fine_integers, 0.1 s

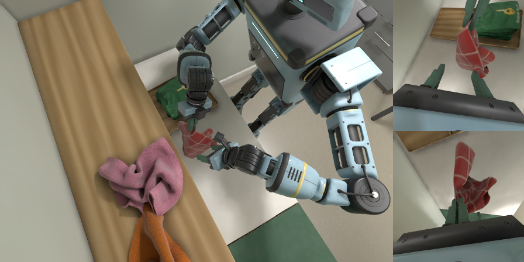R 490 130 279, 28 31 -91, -94 -8 -32, 3. L 477 235 250, 36 -52 -77, -93 -20 -30, 63. Base. Camera 604 405 1044, -15 -31 -94, -90 43 0
49032,13008,27944,-20394,17826,-45,298,47713,23509,24968,21034,-18789,9786,6336,0,0,0

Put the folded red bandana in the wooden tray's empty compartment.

49529,12611,27944,-20317,17915,-71,132,48218,23113,24968,20934,-18867,9766,6336,-305,49,56
